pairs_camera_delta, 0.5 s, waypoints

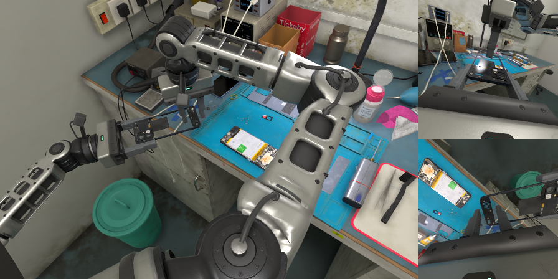R -40 -61 649, 10 60 80, -96 28 -9, 34. L -150 -19 653, 95 -28 10, 28 74 -61, 73. Camera 1353, -9 -60 -79

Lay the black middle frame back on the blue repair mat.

R: position x=-1 y=+0 z=+0 rotation rx=+0.0 ry=+0.0 rz=+0.0 grip=-9 | L: position x=+0 y=+0 z=+0 grip=-10
